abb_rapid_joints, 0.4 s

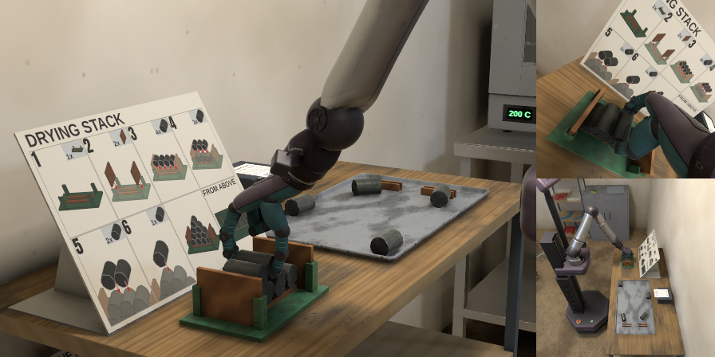R joints -44 42 -15 114 50 -11 -19, 496 217 75, 0 0 -100, 100 5 0, 50, tips 15 14 124, 24 79 125, 6 79 125, -10 42 56, -22 41 51. Torso joints 761. Base. Camera -153 1231 502, 51 -82 -25, -85 -53 -1
MoveAbsJ [-43.8,42.0,-15.0,114.3,49.7,-11.3,-19.4], vmax, fine, tool0;
g_MoveTo 50.2;
Set_thumb [15.4,13.8,124.2];
Set_index [23.9,78.9,125.2];
Set_middle [6.1,78.9,125.3];
Set_ring [-9.6,42.1,56.5];
Set_little [-21.6,41.0,51.3];
Set_torso [760.5];
Set_base [0.0,0.0,0.0];

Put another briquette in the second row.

MoveAbsJ [-43.2,42.1,-14.5,114.3,49.3,-11.6,-19.2], vmax, fine, tool0;
g_MoveTo 35.5;
Set_thumb [16.3,27.6,122.3];
Set_index [23.4,71.2,124.4];
Set_middle [6.4,71.2,123.1];
Set_ring [-9.8,41.9,56.4];
Set_little [-21.3,41.0,51.3];
Set_base [0.0,0.1,0.0];
